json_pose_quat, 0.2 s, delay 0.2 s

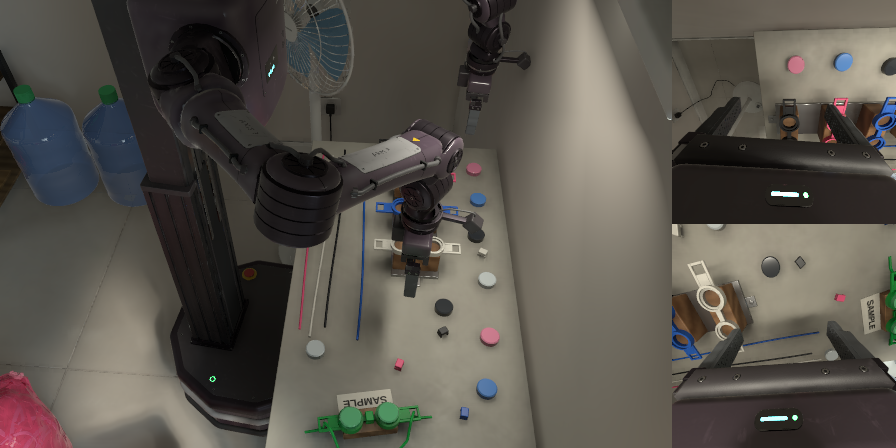R 433 -212 157, 0 0 -100, -1 -100 0, 110. L 517 243 162, -1 0 -100, 0 -100 0, 110. Base. Camera 425 -903 1057, -13 64 -76, 98 19 -1
{"right": {"position": [0.433, -0.212, 0.157], "rotation": [0.002, 1.000, -0.003, 0.000], "gripper": 0.110}, "left": {"position": [0.517, 0.243, 0.162], "rotation": [0.002, -1.000, 0.001, 0.003], "gripper": 0.110}, "base": [0.000, 0.000, 0.000]}

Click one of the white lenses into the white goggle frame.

{"right": {"position": [0.433, -0.212, 0.125]}, "left": {"position": [0.516, 0.243, 0.130]}}
